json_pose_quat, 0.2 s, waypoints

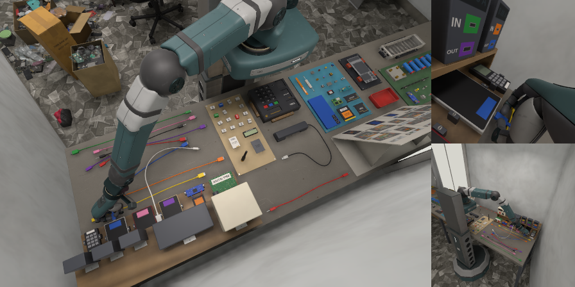R 333 -652 829, 27 -3 -96, 3 -100 4, 2, tips 17 34 108, 19 56 108, 7 45 63. Base. Camera 520 -355 1690, -33 18 -93, 40 92 3
{"arm": {"position": [0.333, -0.652, 0.829], "rotation": [0.020, 0.990, 0.020, 0.136], "gripper": 0.002, "thumb": [0.017, 0.034, 0.108], "index": [0.019, 0.056, 0.108], "middle": [0.007, 0.045, 0.063]}, "base": [0.000, 0.000, 0.000]}

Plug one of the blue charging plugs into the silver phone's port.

{"arm": {"position": [0.336, -0.653, 0.829], "rotation": [0.023, 0.991, 0.019, 0.134], "gripper": 0.000, "thumb": [0.022, 0.057, 0.092], "index": [0.024, 0.034, 0.091], "middle": [0.007, 0.045, 0.062]}}
